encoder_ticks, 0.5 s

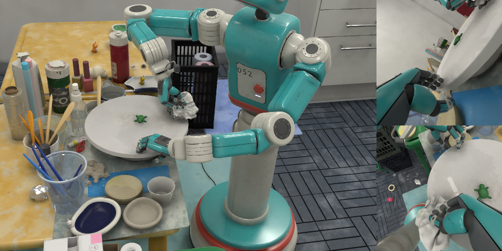R joints 91 76 -79 134 100 -69 85, 268 -114 118, -52 61 -60, 70 -10 -71, 0, tips 11 26 81, 11 35 81, 4 30 42, -7 28 37, -14 27 33. L joints 67 3 -41 56 92 -63 -72, 446 -87 75, 9 -49 -86, 3 87 -49, 30, tips 10 -11 82, 14 -51 83, 2 -51 83, -8 -52 80, -19 -52 72. Torso joints 112. Camera 1139 474 793, -68 -45 -58, -57 82 4
3078,2916,1153,3576,3187,1257,3014,0,11,26,81,11,35,81,4,30,42,-7,28,37,-14,27,33,2813,2084,1581,2687,3096,1336,1230,30,10,-11,82,14,-51,83,2,-51,83,-8,-52,80,-19,-52,72,112

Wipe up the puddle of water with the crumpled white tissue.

3074,2912,1157,3573,3188,1254,3010,0,13,45,72,14,20,73,4,30,42,-7,28,37,-14,27,33,2812,2084,1580,2685,3094,1337,1229,29,10,-11,81,14,-48,83,2,-51,83,-8,-51,80,-19,-52,72,112
